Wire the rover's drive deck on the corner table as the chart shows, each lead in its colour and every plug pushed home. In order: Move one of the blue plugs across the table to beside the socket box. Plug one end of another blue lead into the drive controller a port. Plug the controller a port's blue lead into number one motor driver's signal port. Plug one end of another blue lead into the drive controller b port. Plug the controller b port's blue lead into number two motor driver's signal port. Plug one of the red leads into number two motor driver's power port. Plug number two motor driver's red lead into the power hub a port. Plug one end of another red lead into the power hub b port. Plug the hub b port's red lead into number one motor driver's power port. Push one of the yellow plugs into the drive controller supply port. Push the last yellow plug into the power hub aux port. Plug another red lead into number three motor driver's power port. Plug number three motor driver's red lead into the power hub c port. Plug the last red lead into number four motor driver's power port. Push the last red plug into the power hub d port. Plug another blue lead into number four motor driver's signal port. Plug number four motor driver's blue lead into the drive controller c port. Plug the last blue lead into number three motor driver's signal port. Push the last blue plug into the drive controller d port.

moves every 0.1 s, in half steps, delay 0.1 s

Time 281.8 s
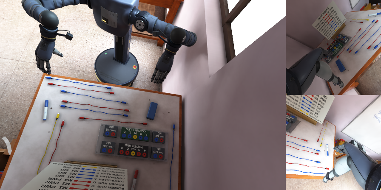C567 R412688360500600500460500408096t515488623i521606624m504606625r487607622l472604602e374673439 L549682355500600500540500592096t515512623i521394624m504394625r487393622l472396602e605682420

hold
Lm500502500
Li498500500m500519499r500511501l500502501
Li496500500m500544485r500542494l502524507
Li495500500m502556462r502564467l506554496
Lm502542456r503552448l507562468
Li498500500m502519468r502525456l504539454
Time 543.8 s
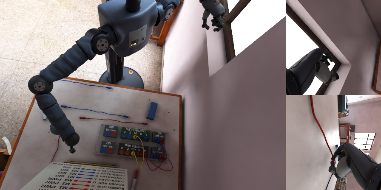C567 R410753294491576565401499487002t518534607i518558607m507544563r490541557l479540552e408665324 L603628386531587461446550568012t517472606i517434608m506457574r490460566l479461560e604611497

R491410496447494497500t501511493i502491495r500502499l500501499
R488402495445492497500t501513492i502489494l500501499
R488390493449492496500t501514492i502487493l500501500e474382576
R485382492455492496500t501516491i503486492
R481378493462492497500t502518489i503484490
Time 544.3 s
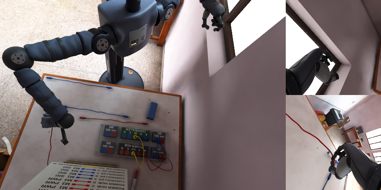C567 R408728290490597522402494482003t518534606i520558608m507545562r490543556l478542551e400633341 L604628386531587461446550568012t517472606i517434608m506457574r490460566l479461560e604611497

R479378494466492497500t502517490i502485491
R481390493470494498500t501512493i502489494r500501499
R484408494477494498500t501508495i502493496l500500499
R488418493480494497500
R490420493480494497500i501493496
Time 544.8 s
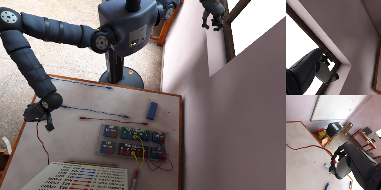C567 R403700288491599493403490478003t518534607i519558608m507545562r490543555l478542550e399618363 L604628386531587461446550568012t517472606i517434608m506457574r490460566l479461560e604611497

R494418493480494497500l501500500
R500420494480494497500e491502555
R523438487478492496500e481528535
R548464480478492496500e481530508
R564488475480492495500r499500501
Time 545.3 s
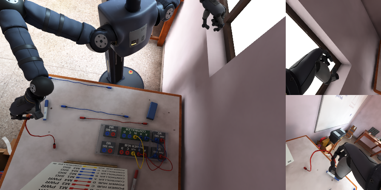C567 R405680284495596474404488474003t518534606i518558608m507545562r490543555l478542550e396620374 L603628386531587461446550568012t517472606i517434608m506457574r490460566l479461560e604611497

R571502473482492495500l500500501
R571516473482492495500
R572528475484492494500
R581544472483490492500
R592558467483488490500
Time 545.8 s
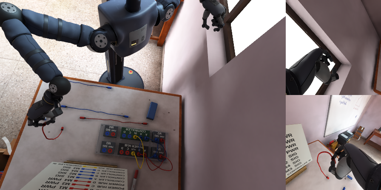C567 R424683277502591459406488469003t518534606i518558608m507545562r489543556l478542551e396625361 L604628386531587461446550568012t517472606i517434608m506457574r490460566l479461560e604611497

R598568463483488490500
R598572463483488490500
R598572463485488490500
R598570463484488488500
R595570462484488488500
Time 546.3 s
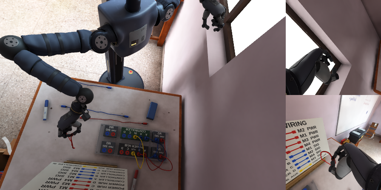C567 R451701267515583446409491460003t518534606i518558608m507545562r489543556l478542551e400644336 L603628386531587461446550568012t517472606i517434608m506457574r490460566l479461560e604611497

R595570460486488487500t500509495
R593574461488488487500t500511494i502491495
R589578464490486488500t500513493i502489494
R586582467490486488500t501514492i502487493
R581588470493488490500t502516490i503486491
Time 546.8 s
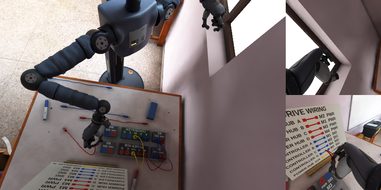C567 R476721256531574440413496451003t517534606i518558608m507545562r489543556l478542551e412670320 L603628386531587461446550568012t517472606i517434608m506457574r490460566l479461560e604611497

R564588477498490492500t502518489i503484490
R545582483501490496500i503484490
R524564489t502519489i503483490
R508546498
R500524500t502518489
